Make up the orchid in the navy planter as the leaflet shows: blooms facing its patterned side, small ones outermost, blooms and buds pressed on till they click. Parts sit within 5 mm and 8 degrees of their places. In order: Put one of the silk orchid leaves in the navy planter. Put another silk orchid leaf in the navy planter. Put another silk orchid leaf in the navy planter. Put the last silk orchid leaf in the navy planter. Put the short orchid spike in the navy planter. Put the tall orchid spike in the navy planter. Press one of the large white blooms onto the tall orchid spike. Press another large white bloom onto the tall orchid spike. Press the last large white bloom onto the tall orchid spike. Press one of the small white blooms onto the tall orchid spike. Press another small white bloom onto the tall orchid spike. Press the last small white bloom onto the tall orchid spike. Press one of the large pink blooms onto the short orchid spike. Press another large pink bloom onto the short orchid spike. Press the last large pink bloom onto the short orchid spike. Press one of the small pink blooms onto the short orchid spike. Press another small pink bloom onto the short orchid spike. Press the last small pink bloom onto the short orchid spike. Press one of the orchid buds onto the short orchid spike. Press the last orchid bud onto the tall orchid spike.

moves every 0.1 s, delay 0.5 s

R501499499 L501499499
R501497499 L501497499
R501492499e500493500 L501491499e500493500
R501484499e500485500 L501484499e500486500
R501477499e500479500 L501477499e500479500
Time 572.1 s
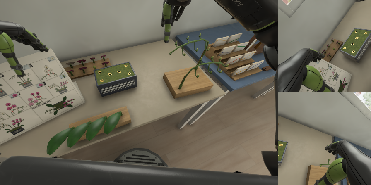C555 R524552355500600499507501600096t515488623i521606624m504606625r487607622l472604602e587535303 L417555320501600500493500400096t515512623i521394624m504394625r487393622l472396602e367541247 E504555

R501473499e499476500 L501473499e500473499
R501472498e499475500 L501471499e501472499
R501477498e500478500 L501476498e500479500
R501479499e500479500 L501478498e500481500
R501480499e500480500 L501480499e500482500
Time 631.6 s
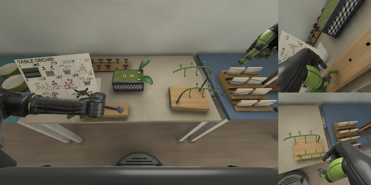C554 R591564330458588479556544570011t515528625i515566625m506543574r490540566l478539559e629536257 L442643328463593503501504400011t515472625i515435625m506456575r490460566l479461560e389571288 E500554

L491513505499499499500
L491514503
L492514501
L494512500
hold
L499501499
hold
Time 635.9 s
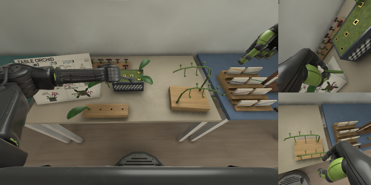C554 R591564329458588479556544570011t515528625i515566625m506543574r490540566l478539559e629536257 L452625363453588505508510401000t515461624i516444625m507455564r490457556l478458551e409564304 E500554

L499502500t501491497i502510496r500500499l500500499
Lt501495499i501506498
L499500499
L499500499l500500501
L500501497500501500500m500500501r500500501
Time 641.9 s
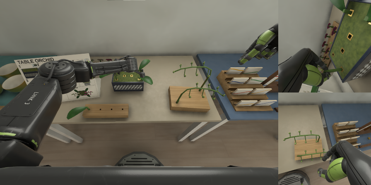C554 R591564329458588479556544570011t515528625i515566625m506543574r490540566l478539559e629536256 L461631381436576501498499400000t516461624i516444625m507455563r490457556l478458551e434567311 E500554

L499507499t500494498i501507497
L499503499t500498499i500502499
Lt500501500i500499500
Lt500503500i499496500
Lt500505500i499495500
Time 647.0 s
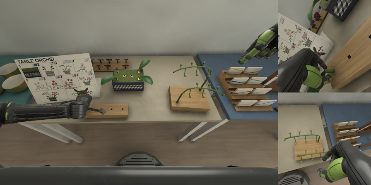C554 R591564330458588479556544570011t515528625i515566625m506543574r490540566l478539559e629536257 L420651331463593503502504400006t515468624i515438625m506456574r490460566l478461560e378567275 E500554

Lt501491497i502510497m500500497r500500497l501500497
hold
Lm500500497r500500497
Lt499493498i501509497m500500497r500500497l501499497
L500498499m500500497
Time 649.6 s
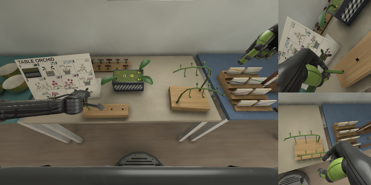C554 R591564330458588479557544570011t515528625i515566625m506543574r490540566l478539559e629537257 L422640330463593503502504400000t515462624i516444625m507455563r490457555l478458551e376563274 E500554

L536482528503529501500t501492497i502509496
L532484532503529501500t501489496i502511495
L528486536503530500500t501487495i502513494e510483513
L524487540503530500500t501485495i502515494
L520489541503529500500t502483493i503517493
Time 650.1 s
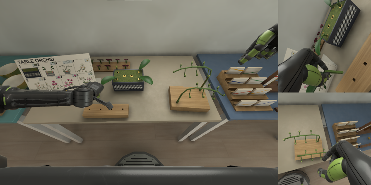C554 R591564330458588479556544570011t515528625i515566625m506543574r490540566l478539559e629536257 L442630339464592517468505405000t515462624i516444625m507455563r490457555l478458551e382560283 E500554

L514492539503526499500t502481493i503519492
L509495536502523498500
L505496531502519498500i502520491
L502496522502513499500t505483493i495519491
L499497514502508499500t507487495i495513494
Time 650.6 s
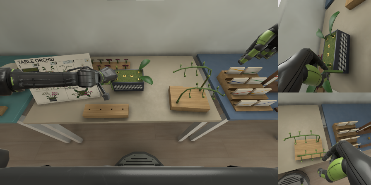C554 R591564330458588479556544570011t515528625i515566625m506543574r490540566l478539559e629536257 L457623357475590536427508432000t515461623i516445624m507455563r490457555l478458551e388553290 E500554

L498496511502505499500t509489496i500512495e522482509
L498496510502505499500t509493499i500506498e512496506
L498500508501505500500t507493498e506504504
L498502507500505500500e507505505
L498501507500505500500i501508497e507505505
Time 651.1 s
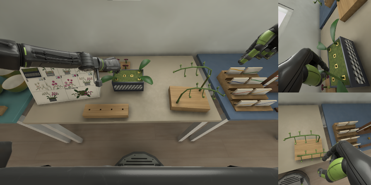C554 R591564329458588479556544570011t515528625i515566625m506543574r490540566l478539559e629537256 L464621375493588547406511466000t507459622i517447624m507455563r490457555l478458551e401537300 E500554

L499499508500505500500e508504505
L500499509500506500500t504492498e508506505
L499499509501506500500e508508506
L496501516501506499500e510514507
L493505527501508499500e516528511
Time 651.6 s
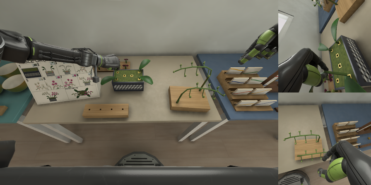C554 R591564329458588479556544570011t515528625i515566625m506543574r490540566l478539559e629537256 L463620381499587549404512476000t509461623i517446625m507455563r490457555l478458551e408534303 E500554

L491508532501509499500t503491497e521537511
L492511524t503490497i502509496e517536509
L494510514t503488496i502512495e511528504
L496506505501500500500t504486495i502514494
Lt505492498i501507498
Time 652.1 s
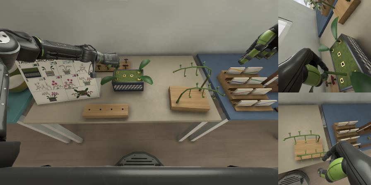C554 R591564329458588479556544570011t515528625i515566625m506543574r490540566l478539559e629536257 L463621389505587549402513487000t509461623i516446625m507455563r490457555l478458551e412537306 E500554

hold
hold
L498498499t506493498i501506497
Lt506494499i500505498
L499497499t506495499i500504498e499503499
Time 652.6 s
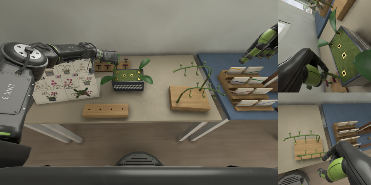C554 R591563329458588479556544570011t515528625i515566625m506543574r490540566l478539559e629536256 L460625397508587549401513494000t505460622i517448624m507455563r490457555l478458551e419551309 E500554

L500497499m500500501r500500501l500500501e499503498
L499497499t505495499i500504499e500503500
L499499498m500501502r500501501l501501501e499505500
Lt505496499r500501501l501501501
Li501505498
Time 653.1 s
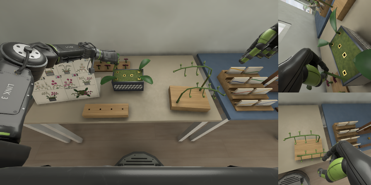C554 R591564329458588479556544570011t515528625i515566625m506543574r490540566l478539559e629536256 L460625398508587549401513494000t507460623i517447625m507455563r490457555l478458551e419551310 E500554

Lm500500501r500500501
Li501504498l500500501
Lr500500501
L499499499501500500500
L499499498502499499500
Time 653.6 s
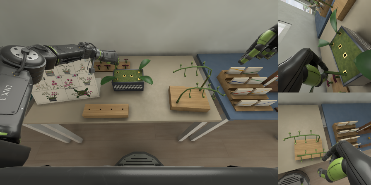C554 R591564329458588479556544570011t515528625i515566625m506543574r490540566l478539559e629536256 L460625398508587549401513494000t509462623i516446625m507456564r490458557l478459552e417553309 E500554

L499500498504498498500
L500500497505497497500e487507494
L500500497507497497500
L499500498509496496500
L499501497509496496500
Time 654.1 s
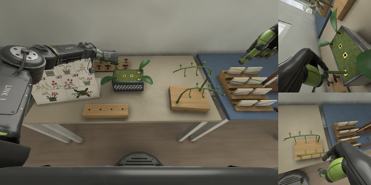C554 R591564329458588479556544570011t515528625i515566625m506543574r490540566l478539559e629536256 L460625398508586550401513494000t509462623i517446625m507456565r490458558l478459553e417553309 E500554

L499500497509496496500
L500500498509495496500
L500501498509495496500
L500501497509496496500
L500501497509496496500
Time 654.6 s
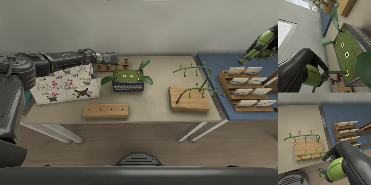C554 R591565329458588479556544570011t515528625i515566625m506543574r490540566l478539559e629537256 L460626398509579560403520489000t510462623i517445625m507456565r490458558l478459553e410556306 E500554

L500500498508496496500
L499500499507497497500
L498500499505498498500
L499499498503499498500
hold
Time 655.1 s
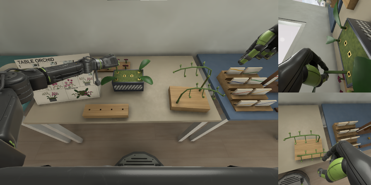C554 R591565329458588479556544570011t515528625i515566625m506543574r490540566l478539559e629537256 L460626397509568573405528485000t510462623i517445625m507456565r490458558l478459553e402567299 E500554

L500499499
hold
hold
hold
hold
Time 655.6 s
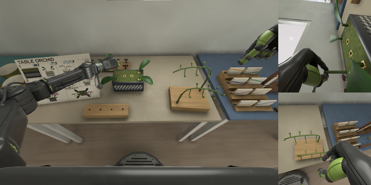C554 R591565329458588479556544570011t515528625i515566625m506543574r490540566l478539559e629537256 L460626397509561579407534484000t510462623i517445625m507456565r490458558l478459553e400577294 E500554

hold
hold
L500499499
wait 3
L498500499
hold
L497501500
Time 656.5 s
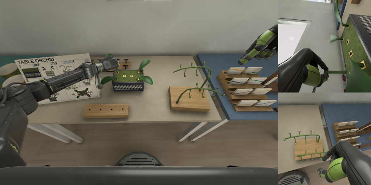C554 R591565329458588479556544570011t515528625i515566625m506543574r490540566l478539559e629537256 L460626397509561579407534484000t510462623i517445625m507456565r490458558l478459553e400577294 E500554

L497501500
L497502500
hold
hold
L499499499
hold
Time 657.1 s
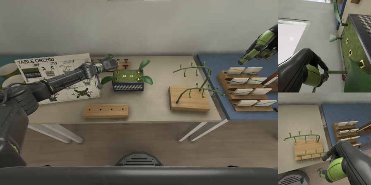C554 R591565329458588479556544570011t515528625i515566625m506543574r490540566l478539559e629537256 L460627398509561579407534484000t510462623i517445625m507456565r490458558l478459553e400578294 E500554

hold
L499499499
hold
L498499499
hold
hold
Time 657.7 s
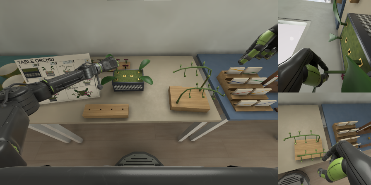C554 R591565329458588479556544570011t515528625i515566625m506543574r490540566l478539559e629537256 L459628398509561579407534484000t510462623i517445625m507456565r490458558l478459553e400578294 E500554

hold
L499500499
L499501499
L499502499
L500502499
L500502499
L499502499
L499501499
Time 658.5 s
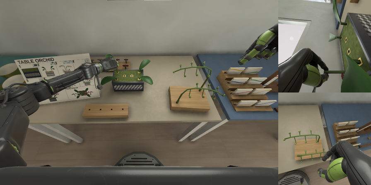C554 R591565329458588479556544570011t515528625i515566625m506543574r490540566l478539559e629537256 L459628398509561579407534484000t510462623i517445625m507456565r490458558l478459553e400578294 E500554

hold
hold
hold
L501502498501500502500
L502504498501501505500
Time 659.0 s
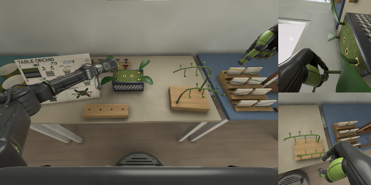C554 R591565329458588479556544570011t515528625i515566625m506543574r490540566l478539559e629537256 L459630398509561579407534484000t510462623i517445625m507456565r490458558l478459553e401580294 E500554

L503506498498502505500
L502507499495501504500
L501509499492500502500
L500509500489500501500
L499509500489500500500
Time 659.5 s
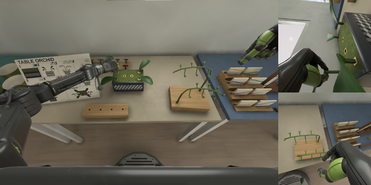C554 R591565329458588479556544570011t515528625i515566625m506543574r490540566l478539559e629537256 L459631398508560579407532484000t510462623i517445625m507456565r490458558l478459553e401580294 E500554

L499508500490500500500t503494499m500500501
L499507499492500500500t503495499
L499504500494500501500
L499503499496500501500
L499502499498500500500
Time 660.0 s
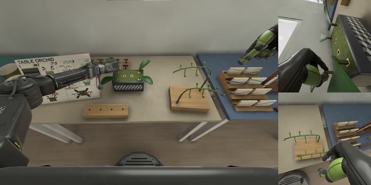C554 R591565329458588479556544570011t515528625i515566625m506543574r490540566l478539559e629537256 L460636398506570571405525482000t510462623i517445625m507456565r490458558l478459553e405574299 E500554

L499501499
hold
hold
hold
Rt500496501i500506501m500500504
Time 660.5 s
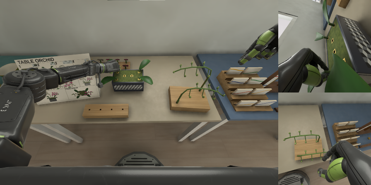C554 R591565329458588479556544570011t515528625i515566625m506543574r490540566l478539559e629537256 L460640398505578562405522480000t510462624i517445625m507456566r490458558l478459553e410569303 E500554

Rt500484502i500518502m499503520
Rt500470501i502530501m498524542
Rt500465498i506531498m498555545
Rt500474497i506522497m500554530
Ri506511497m502541509
Rm502518500
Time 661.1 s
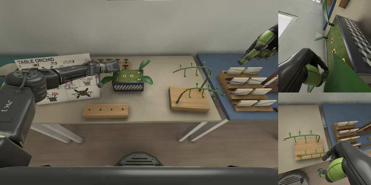C554 R591565329458588479556544570015t515526625i515569626m506543577r490540566l478539559e629537256 L460640398505578562405523480000t510462624i517445625m507456566r490458558l478459553e410570304 E500554

hold
R498500499t500505501i501496500m500494500 Lt502496499i500504499
R495507502t500511501i501491500m500488500 Lt501499500i500501500
R492515504501499499500t500515501m500488500 L499498498t500501500i500499500
R489521505504495497500t500513500m500488500 L499493494t500503500i500497500
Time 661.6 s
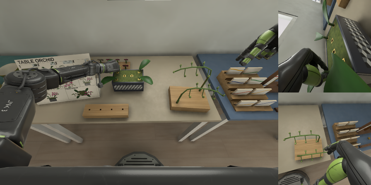C554 R591565329458588479556544570096t515489623i522603625m505601626r490540566l478539559e629537256 L460640398505578562405523480000t510462624i517445625m507456566r490458558l478459553e410570304 E500554

R489525505509490494500t500512500i500494499m500488500 L498487490t500505500i500495500
R490525503511488492500t500513500i500490500m500488500 L497480485t503509500i499491500m500500502r500500502l501501502
R491523502512487492500t500513500i500489500m500488500 L495474481499501500500t504507500i499493500m500499503l501502503
R491522502513487493500t500511500i500489500m500488500 L488465480498504503500m499499504r500503504l500501502
R492523502514487494500t500509500i500489500m500488500 L480459479496507507500m499500502r500502504l500500502
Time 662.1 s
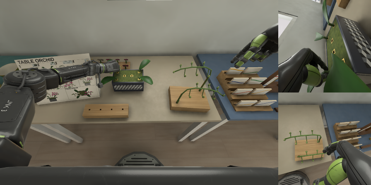C554 R589569331459589479556543571077t515501625i524592626m506594625r490540566l478539559e629537257 L460640397505578562405523479000t510463624i516444625m507456566r490458558l478459553e410569303 E500554

R493523502514487495500t500509500i500488500m500493500 L475457478494512512500m500500502r500501505l500500502
R494523502514487495500t500508500i500492500m500495500 L472457478492517516500t501500501m500500502e501441495
R494524501514487495500t500503500i500493500m500496500 L469457478492519518500m500500502r500500502l500500502e501451491
R494524501514487496500i500498500m500499500 L468459476493519520500m500500502r500500501e498461488
R494527501513488497500t500505499i500495499m500496499r500500499 L467460475495519521500l500500502e494469485
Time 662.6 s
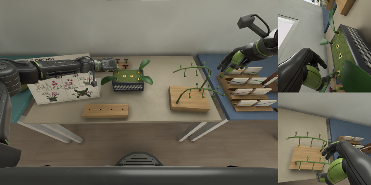C554 R585583334475596491541519589043t515519624i524579626m506575626r490540566l478539559e631542253 L457626389505579561403519483012t514471624i516435625m506455570r490460561l478461555e400557300 E500554

R494529501512489498500t500501500i500499500m501499500r499500500 L467461475496519521500m500501501e491478484
R494527501508493499500t500501500r500500501 L467462475497519521500m500501501l501500501e488485482
R496522502i500501500r500500501 L466462474499519521500e486489481
R497512502 L465464474501519521500m500501501e483493479
L465465473502520521500m500500501e481498477
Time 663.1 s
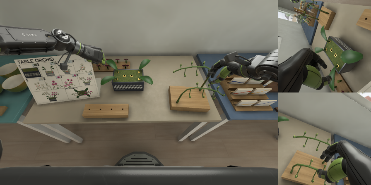C554 R582596336483598511518492598027t515526625i524567626m506567626r490540566l478539559e632548246 L441604377497586551402488513012t515471625i516435625m506455572r490460566l478460558e397529295 E500554

L465465472503519521500e479503475
L464467470505519520500e477507472
L462468470507519520500e477506468
L462470470507518519500e479505465
L462472469506514515500e480508463
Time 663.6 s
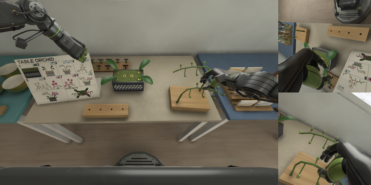C554 R580608337483597518510483598024t515528624i524566625m507566625r490540566l478539559e633550245 L423585363483582554423455544011t515471625i516435625m506457574r490460566l479460559e389521284 E500554

L463475470505510510500
L470482476
L479490484500501502500
L489495492
hold
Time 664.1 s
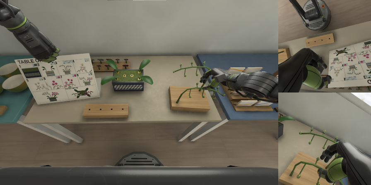C554 R580608337483597518510483598024t515528624i524566625m507566625r490540566l478539559e633550245 L404568348477568570461428557011t515471625i516435625m506456574r490460566l479460559e377523267 E500554

L500499499500500501500
L500499499
hold
hold
L500499499
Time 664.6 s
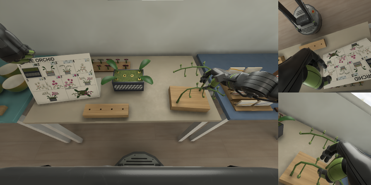C554 R580608338483597518510483598024t515528624i524566625m507566625r490540566l478539559e633550246 L393562339478564573469424557011t515471625i516435625m506456574r490460566l479460559e371529255 E500554

hold
R500498499 L501499499
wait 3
R504504500500500501500
R508510501
R508515501500500501500
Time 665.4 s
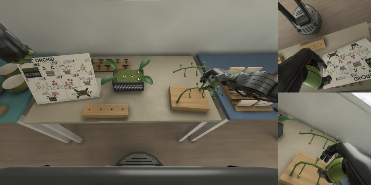C554 R580608338483597518510483598024t515528624i524566625m507566625r490540566l478539559e633550245 L393562339477564573470424557011t515471625i516435625m506456574r490460566l479460559e370529255 E500554

R505517501500500501500
R501517502
R498516503
R497514502
R497511501
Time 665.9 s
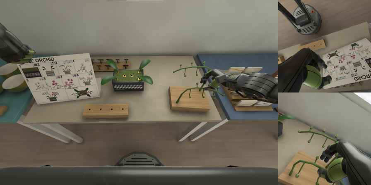C554 R582610338482597518510484598024t515528624i524566625m507566625r490540566l478539559e633550245 L393562339477564573470424557011t515471625i516435625m506456574r490460566l479460559e370529255 E500554

R498506500
hold
hold
Rt500505500i500495500m500494500
hold
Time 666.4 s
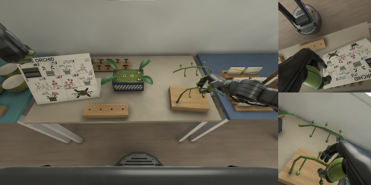C554 R582619340481597518510484598024t515527624i524566625m507566625r490540566l478539559e632551249 L393562339477564573470424557011t515471625i516435625m506456574r490460566l479460559e370529255 E500554

Rt500505500i500495500m500494500
Rt500505500i500495500m500494500
Rt500504500i500495500m500494500
Rt500504500i500494500m500494500
Rt500505500i500494500m500494500
Rt500505500i500494500
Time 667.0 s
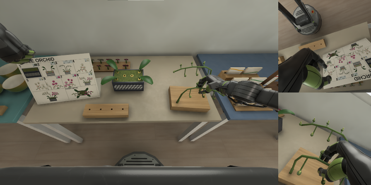C554 R581620340481597518510484598017t515531624i524563625m507562626r490540566l478539559e632552250 L393562339477564573470424557011t515471625i516435625m506456574r490460566l479460559e370529255 E500554

Rt500505500i500494500
Rt500502499i500498499m499498499
Rt500506498i499496498m499497498r500500499
Rt501510496i498494497m499493497r500500497l501501498
Rt501509497i499497498l501501497
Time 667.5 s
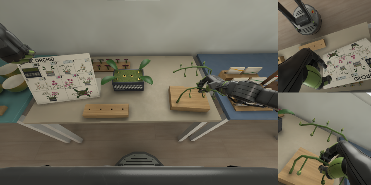C554 R581620340481597518510484598003t515537625i524556626m507553626r490540566l478539559e632552250 L393562339477564573470424557011t515471625i516435625m506456574r490460566l479460559e370529255 E500554

R501495499t501510497r500500497
R501491499i500499499r500500497l501500498
R501486499t501510497r500500497l500500498
R501483499t501512496i500498499m500496498r500500497l500500498
R501482499t501508497i500500499m500497499r500500497l500500498
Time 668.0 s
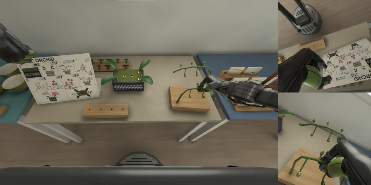C554 R581621340481597518510484598000t515540624i523550625m506549625r490540565l478539559e632552250 L393562339477564573470424557011t515471625i516435625m506456574r490460566l479460559e370529255 E500554

R500483499t501509497l500501498
R500483499t501510497i499499499m499496498r500501498l500501498
R500483499t501512497i499498499r500501498
R500486499t501512496i499497498m499495497l500501498
R500489499r500501498
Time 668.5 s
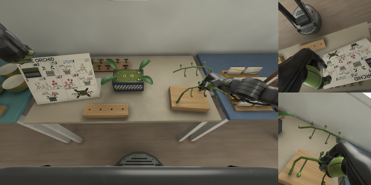C554 R582616340481597518510484598000t515540624i524549625m506548625r490540561l479540555e632551248 L393562339477564573470424557011t515471625i516435625m506456574r490460566l479460559e370529255 E500554

R501494499t502513495i499496498m500494497l500501499
Rr500501499
Rt502513496r499502499
hold
R500498499
